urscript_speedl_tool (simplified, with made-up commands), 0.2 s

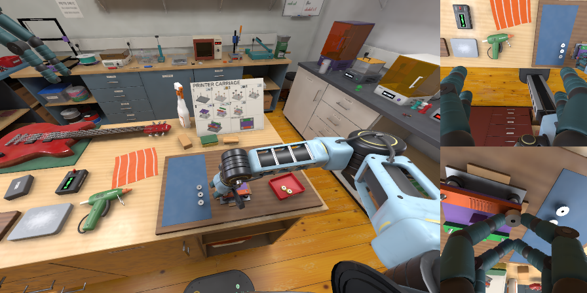R 11 495 274, -13 96 27, -90 0 -44, 15, tips 19 -16 130, 19 15 130, -19 5 127, -19 -7 127. L -372 97 282, 0 100 0, 98 0 17, 112, tips 19 66 131, 19 -66 131, -19 -66 131, -19 66 131. Base. Head -10 45. Camera 1448, 0 71 70, 100 0 0

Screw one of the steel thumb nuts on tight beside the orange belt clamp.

right: speedl(in_tool([-0.002, 0.002, 0.000, -0.03, 0.00, -0.08]), a=5)
right: rq_move(254)
right: set_thumb([0.000, -0.026, 0.012])
right: set_index([0.000, 0.050, 0.027])
right: set_middle([0.000, 0.025, 0.015])
right: set_ring([0.000, -0.025, 0.016])
left: speedl(in_tool([0.000, 0.000, 0.000, 0.00, 0.00, 0.00]), a=5)
left: rq_move(0)
left: set_thumb([0.000, 0.000, 0.000])
left: set_index([0.000, 0.000, 0.000])
left: set_middle([0.000, 0.000, 0.000])
left: set_ring([0.000, 0.000, 0.000])
set_base([0.000, 0.000, 0.00])
set_head([0.00, 0.00])
